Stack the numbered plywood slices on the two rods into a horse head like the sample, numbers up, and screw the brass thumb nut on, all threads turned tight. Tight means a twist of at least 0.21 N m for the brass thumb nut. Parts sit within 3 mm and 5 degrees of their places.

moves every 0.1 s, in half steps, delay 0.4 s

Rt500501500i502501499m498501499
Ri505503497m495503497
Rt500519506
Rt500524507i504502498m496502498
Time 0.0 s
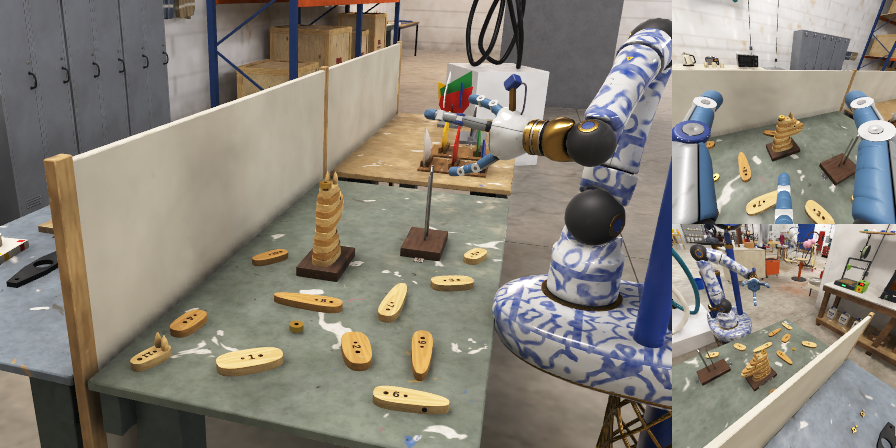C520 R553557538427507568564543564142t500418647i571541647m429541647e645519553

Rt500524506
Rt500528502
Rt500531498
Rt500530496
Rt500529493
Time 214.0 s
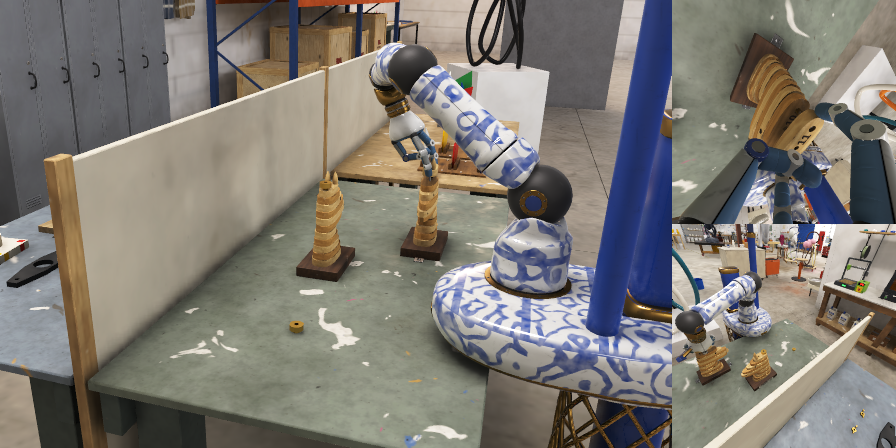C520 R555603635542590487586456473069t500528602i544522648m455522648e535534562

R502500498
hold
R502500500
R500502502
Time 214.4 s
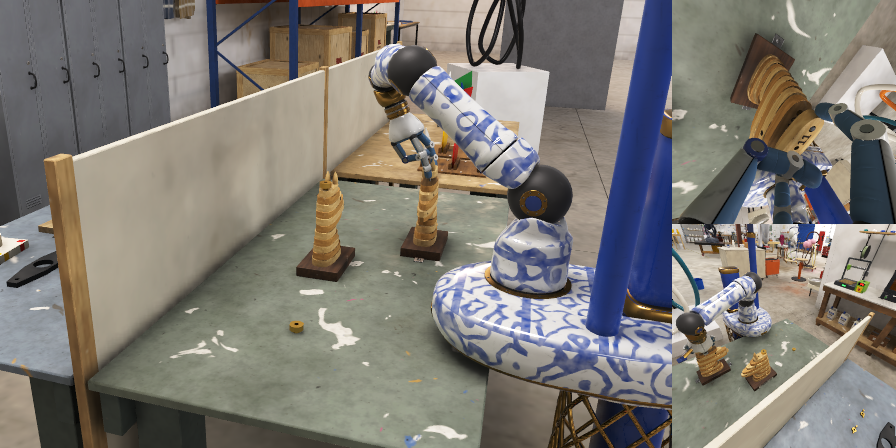C520 R555604635542590487586456473069t500528602i544522648m455522648e535535562

hold
R498502500
R500504500
R500506500
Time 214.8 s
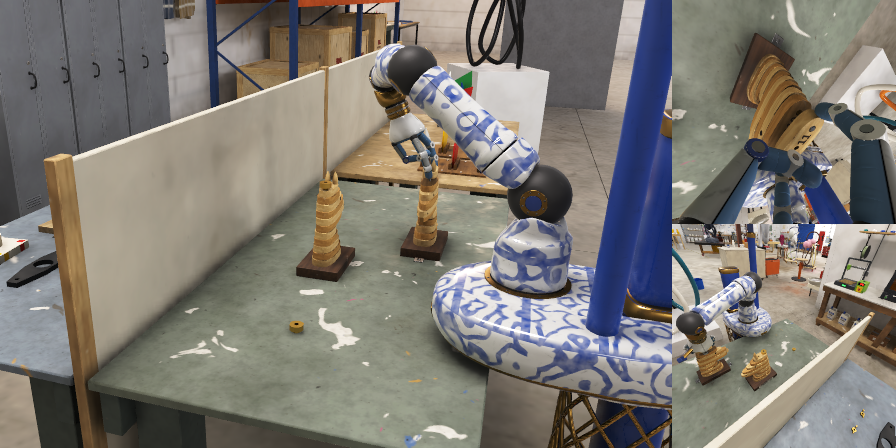C520 R555604635542590487586456473069t500528602i544522648m455522648e535534562

R500508500
R500508498
R500508498
R500508500
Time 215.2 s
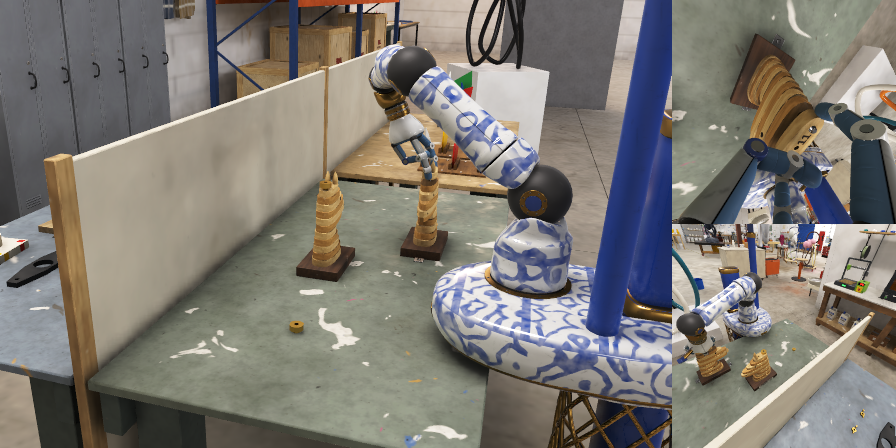C520 R555604635542590487586456473069t500528602i544522648m455522648e534535562

R500506500
R500504500
hold
hold
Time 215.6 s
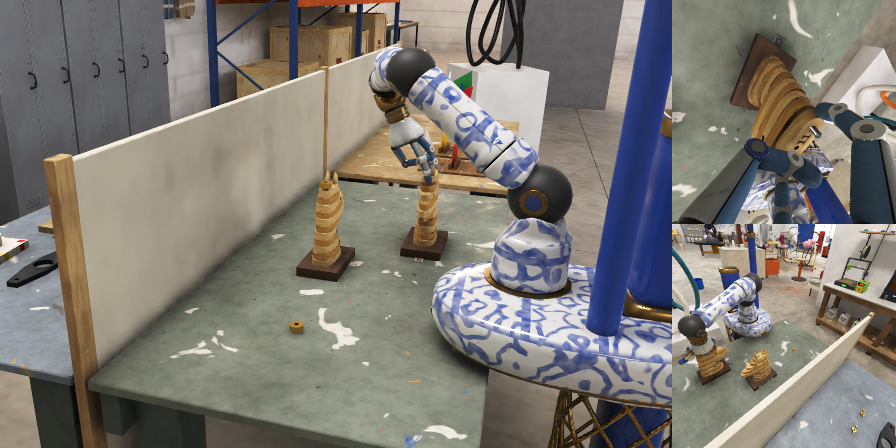C520 R555606635542590487586456473069t500528602i544522648m455522648e534535562

hold
Ri511506500m489506500
Ri516509498m484509498
Ri516509498m484509498
Rt500500501i511507498m489507498
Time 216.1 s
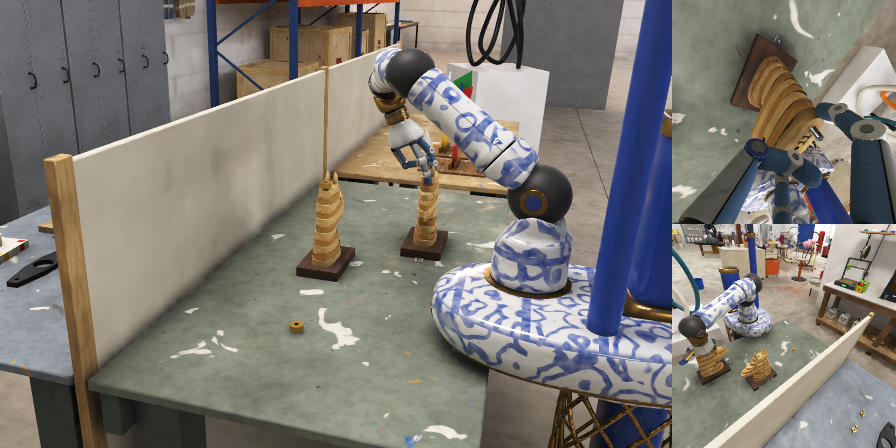C520 R555607635542590487586456473069t500528602i544522648m455522648e534536562

Ri501503500m499503500
Ri496501500m504501500
Rt500500499
Rt500500498m504499500
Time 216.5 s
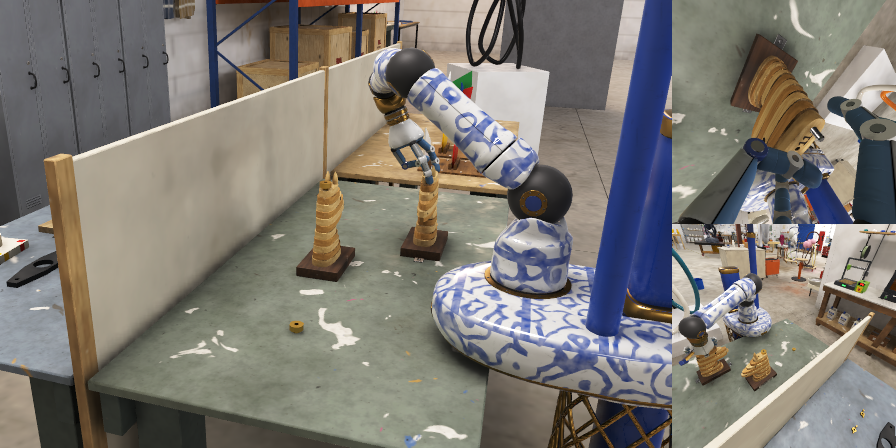C520 R555607635542590487586456473090t500528602i558530647m441530647e534536562

hold
hold
R478482500498494500500
R453466495498486500500t500499497
R436462469500478500500
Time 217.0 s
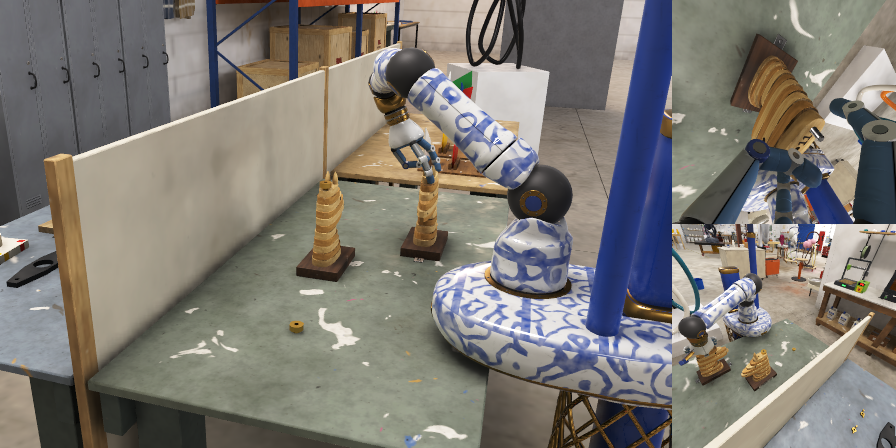C520 R555607635542590487586456473089t500528601i556532647m444532647e534536562

R431468441500470500500t500499497
R440480418500462500500
R451492407500456500500
R460502398500454500500
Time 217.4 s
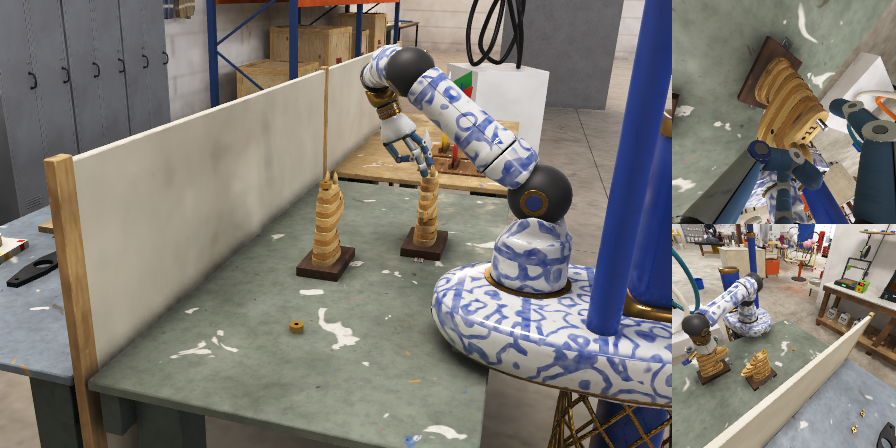C520 R550604634543590489587456478088t500528600i556532647m445531647e533535561

R464508395498450500500
R466510397498448500500t500500501
R464512397498446500500
R465516399500444500500t500500502
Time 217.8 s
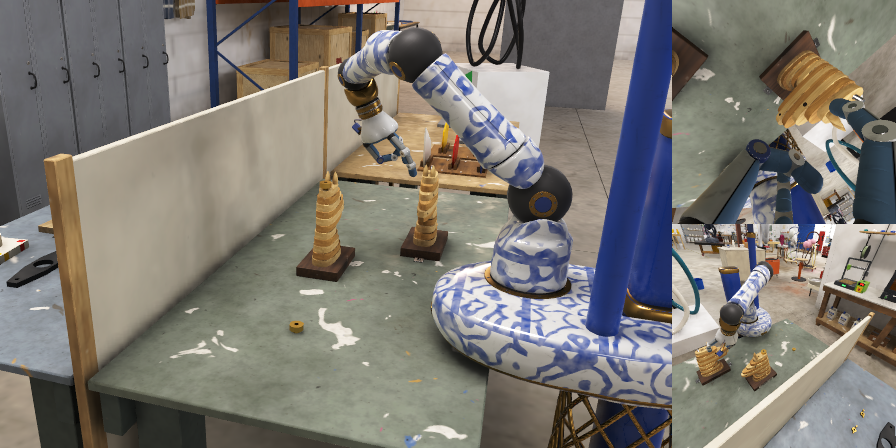C520 R535599616544590504590456507087t500527597i556532647m445531647e533525541

R465518401500444500500t500501502
R463520402498442500500
R463520404498440500500t500501502
R463524406498440500500t500500501e551482470
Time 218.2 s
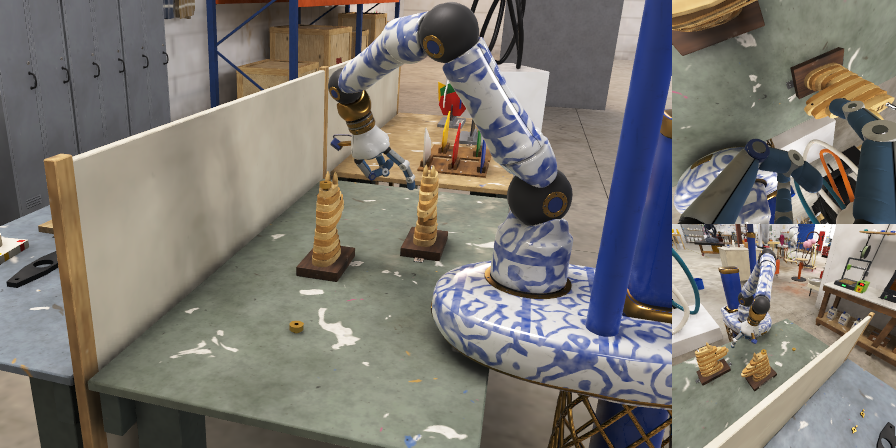C520 R529602596539590518581457538087t500527598i556532647m445531647e543514520

R463526407498440500500t500499498e541488475
R462528412498440500500
R460530414498442500500t500499497
R457532418498444500500
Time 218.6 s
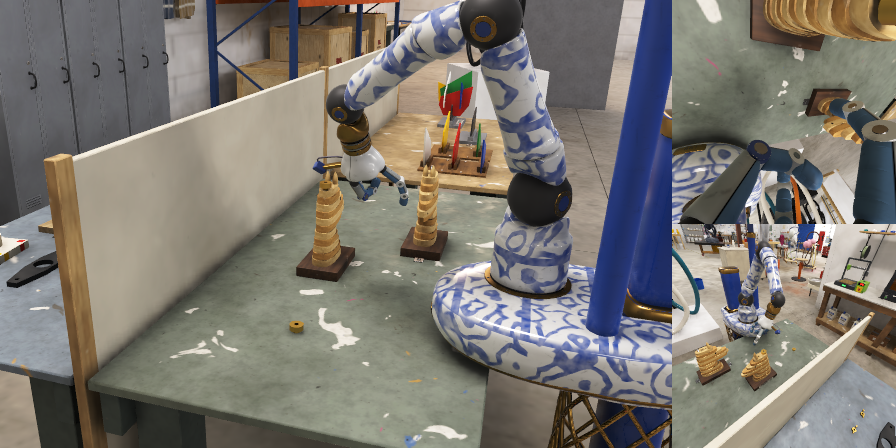C520 R519607572525590535552456574088t500528601i556532647m445531647e557508510

R453536419496444500500
R451538425496446502500
R450538429498450502500t500500501
R448542429498454500500
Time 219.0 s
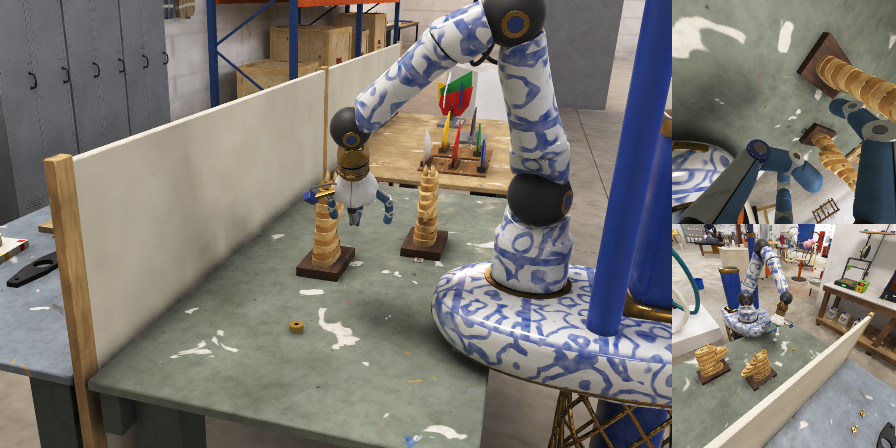C520 R511612555510590542519457588087t500527598i556532647m445531647e564506504

R444546432498456500500t500501502
R445550438498460502500
R447552444498466502500t500501502
R461552456498476500500t500501502
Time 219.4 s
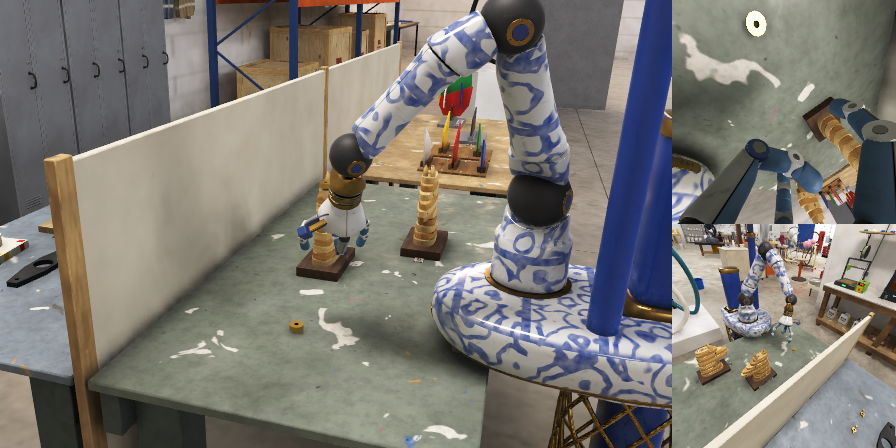C520 R500621538492590542482457589087t500527597i556532647m445531647e563508498

R475546475496486500500t500500501
R487528489496492502500t500499498
hold
R500498500500500500500t500499497
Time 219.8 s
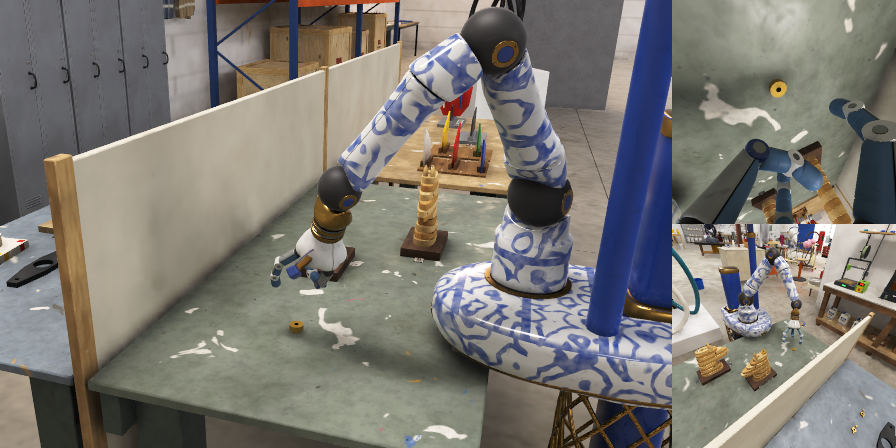C520 R486633522479590537454457578088t500528600i556532647m445531647e555515491

hold
hold
Ri491495500m508496500
Rt500500501i484491501m516491501
